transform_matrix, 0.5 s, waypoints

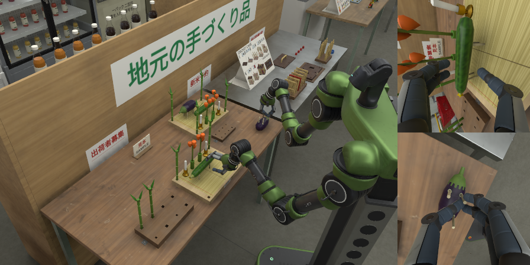R 278 -736 97, -16 -12 -98, -99 -1 17, 0, tips 0 -7 144, 12 8 146, -12 3 145. L 563 -213 117, 75 -34 -57, -50 26 -82, 51, tips 0 34 145, 12 -33 146, -12 -33 147. Base. Camera 466 1050 1372, 10 -76 -64, -99 -16 3
right matrix: 0.030 -0.986 -0.163 0.278 -0.993 -0.011 -0.115 -0.736 0.112 0.166 -0.980 0.097; gripper: 0.000; thumb: 0.000 -0.007 0.144; index: 0.012 0.008 0.146; middle: -0.012 0.003 0.145
left matrix: -0.432 -0.504 0.748 0.563 -0.902 0.261 -0.344 -0.213 -0.022 -0.823 -0.567 0.117; gripper: 0.051; thumb: 0.000 0.034 0.145; index: 0.012 -0.033 0.146; middle: -0.012 -0.033 0.147
base: 0.000 0.000 0.000

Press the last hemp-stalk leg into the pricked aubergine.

right matrix: 0.030 -0.986 -0.163 0.278 -0.993 -0.011 -0.117 -0.736 0.113 0.165 -0.980 0.092; gripper: 0.004; thumb: 0.000 -0.011 0.145; index: 0.012 0.012 0.147; middle: -0.012 0.008 0.145
left matrix: -0.432 -0.504 0.748 0.563 -0.902 0.262 -0.344 -0.213 -0.022 -0.823 -0.567 0.117; gripper: 0.052; thumb: 0.000 0.035 0.145; middle: -0.012 -0.034 0.147
